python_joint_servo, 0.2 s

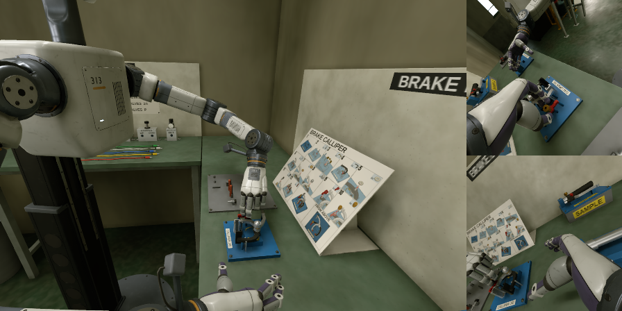R joints -2 40 -4 93 105 -37 5, 538 -264 84, 18 91 -36, 98 -20 0, 96, tips 15 -12 123, 21 106 124, 4 106 125, -13 107 122, -28 104 102. L joints 67 22 -84 78 98 -56 -50, 532 -23 68, -1 0 -100, 11 99 0, 20, tips 15 -29 124, 24 -64 126, 6 -64 125, -10 -40 66, -22 -39 59. Torso joints 791. Base. Camera 520 -575 474, -6 93 -37, 100 8 2
right.servo_j([-0.038, 0.702, -0.078, 1.620, 1.834, -0.638, 0.092])
right.gripper.move(0.096)
right.move_thumb(0.015, -0.012, 0.123)
right.move_index(0.021, 0.106, 0.124)
right.move_middle(0.004, 0.106, 0.125)
right.move_ring(-0.013, 0.107, 0.122)
right.move_little(-0.028, 0.104, 0.102)
left.servo_j([1.174, 0.376, -1.473, 1.355, 1.707, -0.984, -0.874])
left.gripper.move(0.020)
left.move_thumb(0.015, -0.029, 0.124)
left.move_index(0.024, -0.064, 0.126)
left.move_middle(0.006, -0.064, 0.125)
left.move_ring(-0.010, -0.040, 0.066)
left.move_little(-0.022, -0.039, 0.059)
torso.move(0.791)
base.move(0.000, 0.000, 0.000)

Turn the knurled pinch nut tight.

left.servo_j([1.173, 0.376, -1.472, 1.356, 1.708, -0.984, -0.877])
left.gripper.move(0.011)
left.move_thumb(0.015, -0.033, 0.124)
left.move_index(0.024, -0.058, 0.126)
left.move_middle(0.006, -0.059, 0.125)
left.move_little(-0.021, -0.039, 0.059)
